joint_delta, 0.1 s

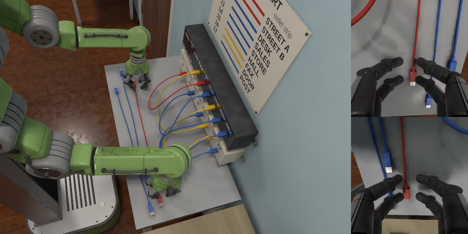R joints 14 -9 18 82 139 118 130, 395 -282 32, -9 0 -100, 99 -7 -9, 21, tips 18 -18 147, 18 19 146, -18 19 147, -18 -19 147. L joints 0 -28 61 47 31 -100 30, 413 195 33, -5 0 -100, -100 2 5, 21, tips 19 18 146, 18 -18 146, -18 -18 147, -18 19 147. Torso joints 805. Base. Camera 279 -530 925, 23 49 -84, 95 -29 10

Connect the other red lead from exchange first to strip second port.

R500502483496523458521501t500499500i500500500m500501500r500499500 L499513478493487527485501i500500500m500499500r500500500
